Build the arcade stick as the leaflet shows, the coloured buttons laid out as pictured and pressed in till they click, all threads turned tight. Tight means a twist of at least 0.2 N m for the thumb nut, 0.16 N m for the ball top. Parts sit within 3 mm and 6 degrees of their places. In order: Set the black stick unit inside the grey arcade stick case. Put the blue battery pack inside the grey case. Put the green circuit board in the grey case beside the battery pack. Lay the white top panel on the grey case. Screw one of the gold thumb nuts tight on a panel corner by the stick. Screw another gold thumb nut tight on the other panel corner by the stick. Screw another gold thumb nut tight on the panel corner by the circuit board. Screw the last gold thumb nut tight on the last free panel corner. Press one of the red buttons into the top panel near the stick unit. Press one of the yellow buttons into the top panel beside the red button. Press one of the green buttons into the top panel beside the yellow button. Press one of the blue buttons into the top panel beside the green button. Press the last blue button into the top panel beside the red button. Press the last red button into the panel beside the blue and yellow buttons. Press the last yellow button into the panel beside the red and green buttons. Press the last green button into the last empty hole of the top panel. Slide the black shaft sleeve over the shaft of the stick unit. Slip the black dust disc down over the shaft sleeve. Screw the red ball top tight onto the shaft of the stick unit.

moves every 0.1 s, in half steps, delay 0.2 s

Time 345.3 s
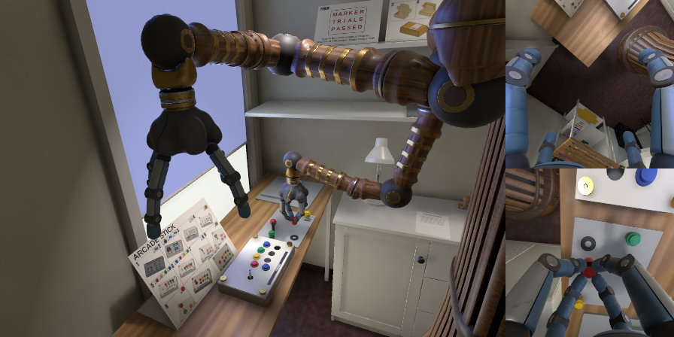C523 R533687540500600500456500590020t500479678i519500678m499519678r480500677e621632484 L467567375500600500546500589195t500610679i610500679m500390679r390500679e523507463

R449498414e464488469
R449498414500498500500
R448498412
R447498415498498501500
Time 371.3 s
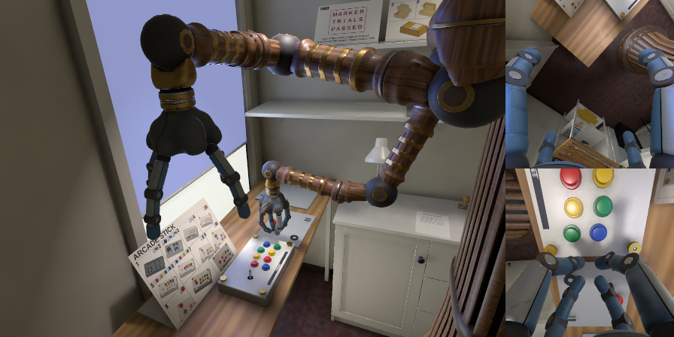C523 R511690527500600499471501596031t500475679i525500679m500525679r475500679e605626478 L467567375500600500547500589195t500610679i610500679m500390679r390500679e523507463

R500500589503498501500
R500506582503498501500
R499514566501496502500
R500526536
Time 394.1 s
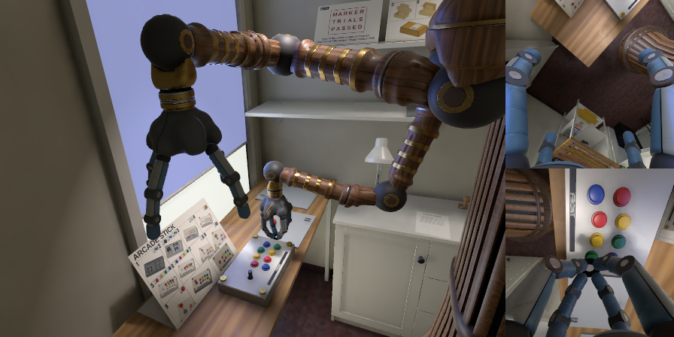C523 R511683504500600500460500592017t500481679i521500680m500518680r481499680e610628473 L467567375500600500547500589195t500610679i610500679m500390679r390500679e523507463

R443498416
R443496416498502501500e446462459
R444496417
R448498424
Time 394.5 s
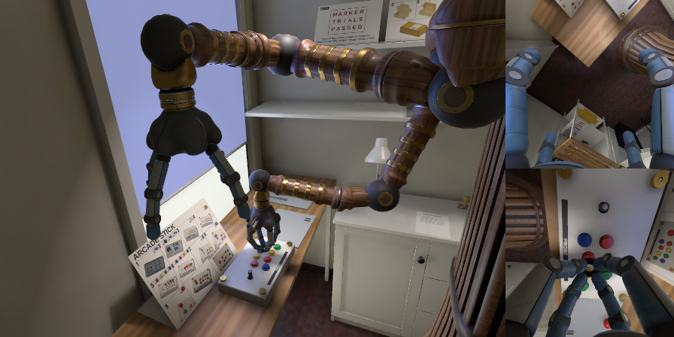C523 R497683485501600500460500592017t500481679i521500680m500518680r481499680e600623466 L467567375500600500547500589195t500610679i610500679m500390679r390500679e523507463

R457504437
R474516462
R491526487
R503518501
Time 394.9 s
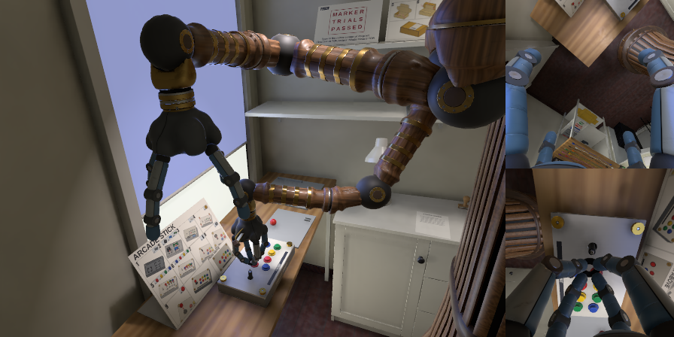C523 R485683468501600500461500592017t500481679i521500680m500518680r481499680e589614458 L467567375500600500547500589195t500610679i610500679m500390679r390500679e523507463

R506504501
hold
hold
R499508503
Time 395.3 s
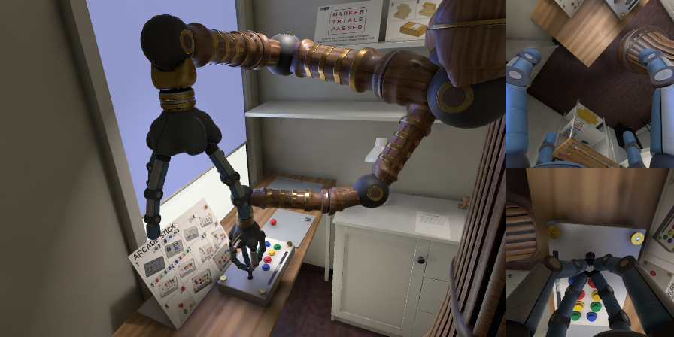C523 R484687466500600500461500592017t500481679i521500680m500518680r481499680e588614458 L467567375500600500547500589195t500610679i610500679m500390679r390500679e523507463

R498516504
R497512507492500498500
R498504508484500494500
R500502510483500492500
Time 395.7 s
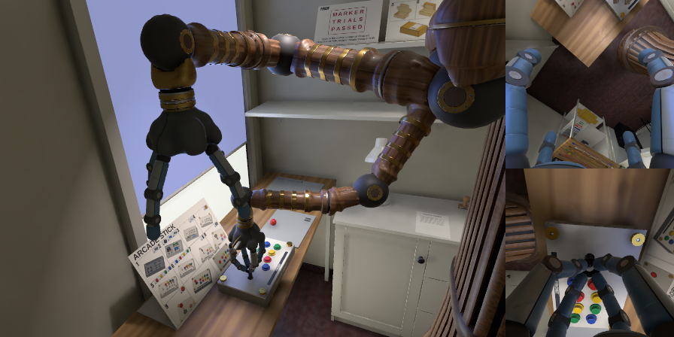C523 R483689467500600500461500592017t500481679i521500680m500518680r481499680e588613459 L467567375500600500546500589195t500610679i610500679m500390679r390500679e523507463

R501504509486500493500
R502506506
R503504501
R506502498
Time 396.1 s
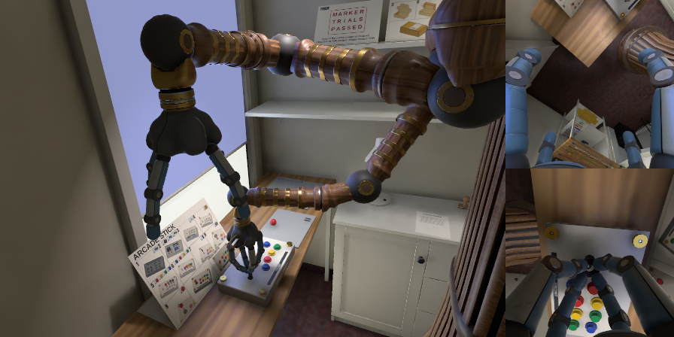C523 R483691468505599488461513591017t500481679i521500680m500518680r481499680e582610461 L467567375500600500547500589195t500610679i610500679m500390679r390500679e523507463

R507502496
R507502496
R507502496
R507502496505500504500
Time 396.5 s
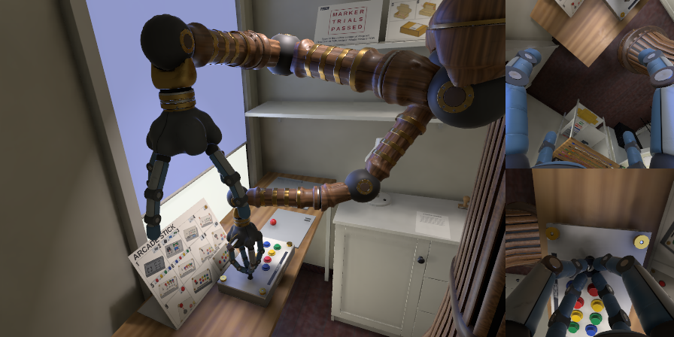C523 R483691468506599488461514591017t500481679i521500680m500518680r481499680e582610462 L467567375500600500546500589195t500610679i610500679m500390679r390500679e523507463

R505502497513500508500
R505504497517500508500
R503506498516500506500
R503506501511500505500
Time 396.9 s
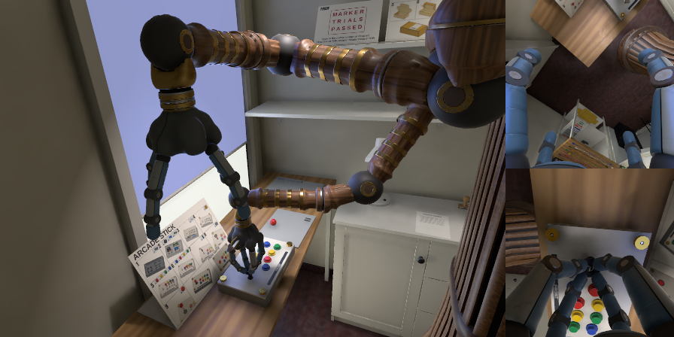C523 R483692467503600492461509592017t500481679i521500680m500518680r481499680e585612460 L467567375500600500547500589195t500610679i610500679m500390679r390500679e523507463

hold
hold
hold
R506496498509500503500
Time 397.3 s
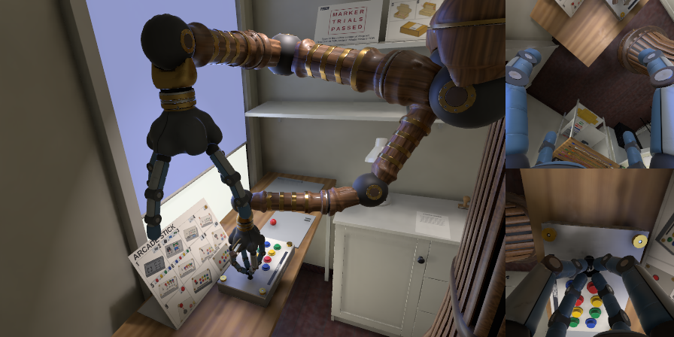C523 R483691467500600500461500592017t500481679i521500680m500518680r481499680e587613459 L467567375500600500546500589195t500610679i610500679m500390679r390500679e523507463

R508490494517500508500
R506490491518500509500
R507498493514500507500
R505502497508500504500
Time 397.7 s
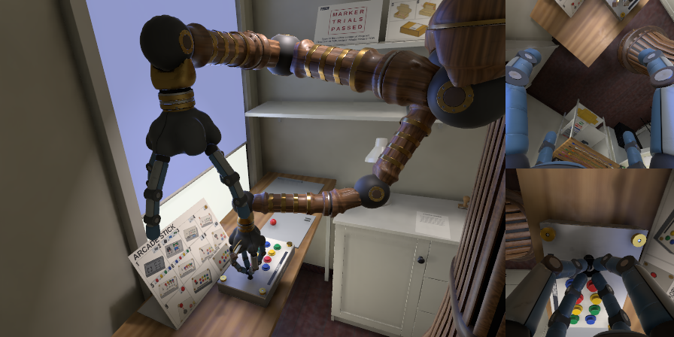C523 R483691466498600506461494592017t500481679i521500680m500518680r481499680e590615458 L467567375500600500547500589195t500610679i610500679m500390679r390500679e523507463

R504506502
hold
R501502504
R500500507
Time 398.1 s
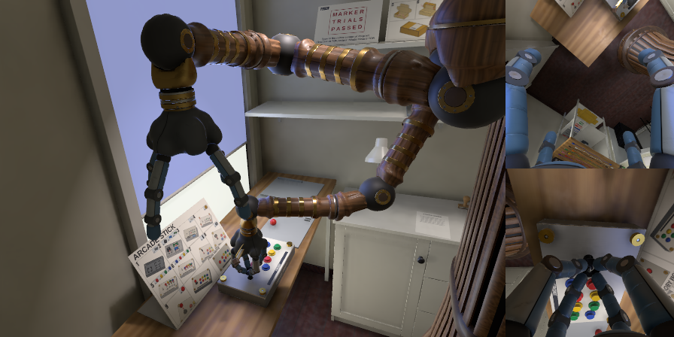C523 R484691466494599513461486591017t500481679i521500680m500518680r481499680e592616457 L467566375500600500546500589195t500610679i610500679m500390679r390500679e523507463

R500498507
R502498506493500497500
R502500506487500495500
R501502504484500494500
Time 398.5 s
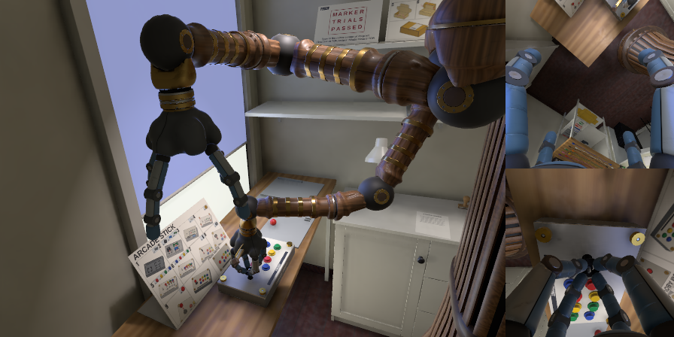C523 R483692467495599512461486591017t500481679i521500680m500518680r481499680e592616458 L467567375500600500547500589195t500610679i610500679m500390679r390500679e523507463

R502502503484500494500
R501500502489500495500
R503498501
hold
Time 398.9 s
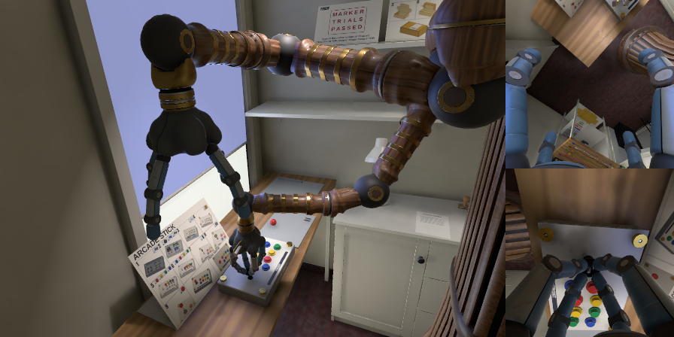C523 R483692467499600502461498592017t500481679i521500680m500518680r481499680e588614459 L467567375500600500546500589195t500610679i610500679m500390679r390500679e523507463

hold
R504510499
R503524501
R502530503
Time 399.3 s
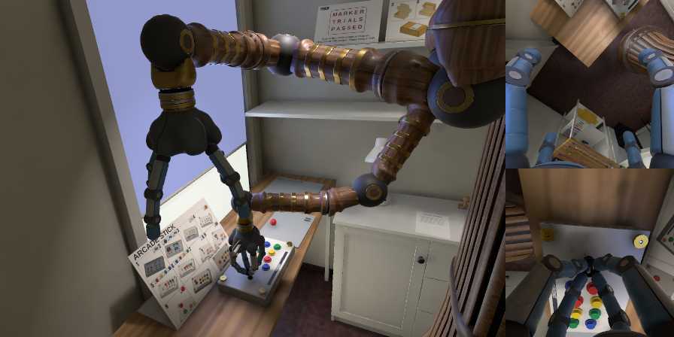C523 R483692467500600500461500592017t500481679i521500680m500518680r481499680e588614459 L467567375500600500547500589195t500610679i610500679m500390679r390500679e523507463

R503524501
R503514501
hold
hold
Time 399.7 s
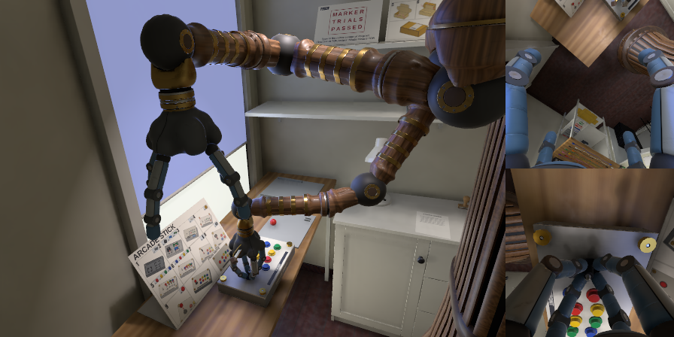C523 R483698467500600500461500592017t500481679i521500680m500518680r481499680e587613460 L467567375500600500547500589195t500610679i610500679m500390679r390500679e523507463

hold
Rr509501496
Rt500502498i494500497m500496497r505501497
Rt500496499i501500498m500503498r498501498
Rt500493500i505500499m500508499r493501499
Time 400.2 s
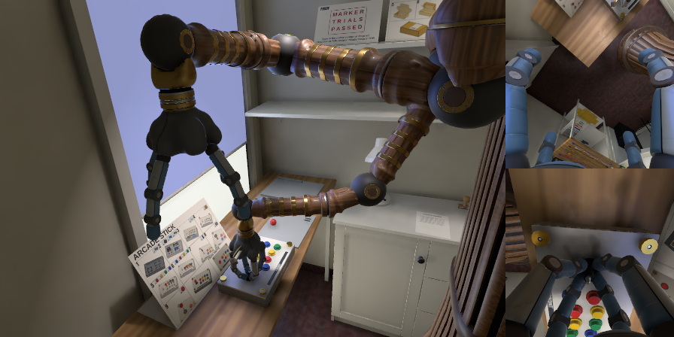C523 R483699467500600500461500592017t500481679i521500680m500518680r481499680e587613460 L467567375500600500546500589195t500610679i610500679m500390679r390500679e523507463

Rt500493501i506500500m500509500r492501500
hold
Ri502500500
Rm500501500r499500500
